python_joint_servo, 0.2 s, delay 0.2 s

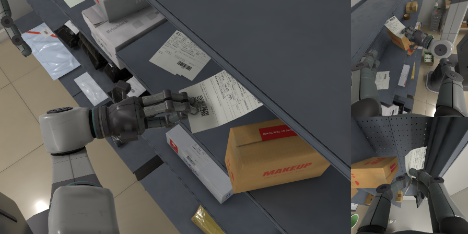R joints 151 -1 -121 127 72 -103 139, 469 -23 1470, 88 -48 -5, 4 -1 100, 0, tips 0 -6 147, 12 7 148, -12 7 148. L joints 79 61 -23 104 -58 92 -117, 360 221 1598, 29 -79 -55, -96 -21 -21, 126, tips 0 75 145, 12 -74 147, -12 -74 147. Torso joints 435. Camera 258 -295 2040, 28 42 -87, 78 -63 -5
right.servo_j([2.640, -0.014, -2.115, 2.210, 1.256, -1.801, 2.432])
right.gripper.move(0.000)
right.move_thumb(0.000, -0.006, 0.147)
right.move_index(0.012, 0.007, 0.148)
right.move_middle(-0.012, 0.007, 0.148)
left.servo_j([1.381, 1.072, -0.396, 1.815, -1.014, 1.614, -2.049])
left.gripper.move(0.126)
left.move_thumb(0.000, 0.075, 0.145)
left.move_index(0.012, -0.074, 0.147)
left.move_middle(-0.012, -0.074, 0.147)
torso.move(0.435)

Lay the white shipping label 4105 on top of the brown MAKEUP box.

right.servo_j([2.624, 0.093, -2.243, 2.237, 1.158, -1.790, 2.418])
right.move_thumb(0.000, 0.000, 0.144)
right.move_index(0.012, 0.003, 0.146)
right.move_middle(-0.012, 0.002, 0.146)
left.servo_j([1.377, 1.076, -0.392, 1.818, -1.010, 1.613, -2.050])
